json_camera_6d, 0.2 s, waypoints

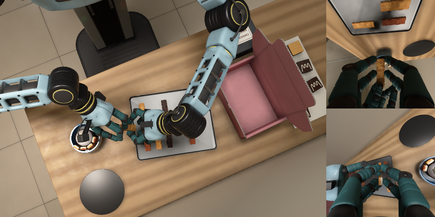R -124 64 873, 47 53 71, -86 9 50, 0, tips 19 -7 132, 19 7 132, -19 12 131, -19 -12 131. L -80 55 915, -63 11 77, 3 99 -12, 15, tips 19 15 131, 19 -16 131, -19 -16 131, -19 16 131. Base. Camera 1060, 1 -13 -99
{"right": {"position": [-0.124, 0.064, 0.873], "rotation": [-0.201, 0.845, -0.495, -0.862, 0.088, 0.499], "gripper": 0.000, "thumb": [0.019, -0.007, 0.132], "index": [0.019, 0.007, 0.132], "middle": [-0.019, 0.012, 0.131], "ring": [-0.019, -0.012, 0.131]}, "left": {"position": [-0.080, 0.055, 0.915], "rotation": [0.774, 0.050, 0.632, 0.034, 0.992, -0.121], "gripper": 0.015, "thumb": [0.019, 0.015, 0.131], "index": [0.019, -0.016, 0.131], "middle": [-0.019, -0.016, 0.131], "ring": [-0.019, 0.016, 0.131]}, "base": [0.000, 0.000, 0.000]}

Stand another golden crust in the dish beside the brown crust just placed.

{"right": {"position": [-0.125, 0.064, 0.873], "rotation": [-0.201, 0.846, -0.494, -0.862, 0.087, 0.500], "gripper": 0.000, "thumb": [0.019, -0.006, 0.130], "index": [0.019, 0.003, 0.129], "middle": [-0.019, 0.004, 0.129], "ring": [-0.019, -0.004, 0.129]}, "left": {"position": [-0.081, 0.055, 0.915], "rotation": [0.774, 0.051, 0.631, 0.034, 0.992, -0.121], "gripper": 0.015, "thumb": [0.019, 0.016, 0.131], "index": [0.019, -0.016, 0.131], "middle": [-0.019, -0.012, 0.130], "ring": [-0.019, 0.012, 0.130]}, "base": [0.000, 0.000, 0.000]}
